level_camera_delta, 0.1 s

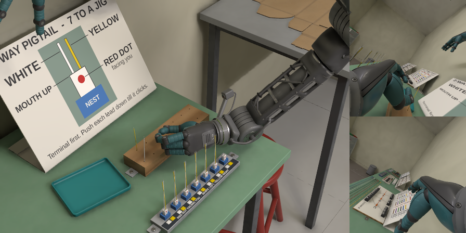R -309 536 898, -27 91 -31, -61 -41 -68, 96, tips 15 -12 123, 21 106 124, 4 106 125, -13 107 122. L -53 844 937, -97 16 18, 22 35 91, 6, tips 18 -32 107, 18 -62 108, 6 -43 74, -10 -40 66. Base. Camera 941, -1 64 77, 100 1 0

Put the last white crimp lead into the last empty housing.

R500500500t500500500 L494500480522481512501t500500500i500500500m500500500r500499499
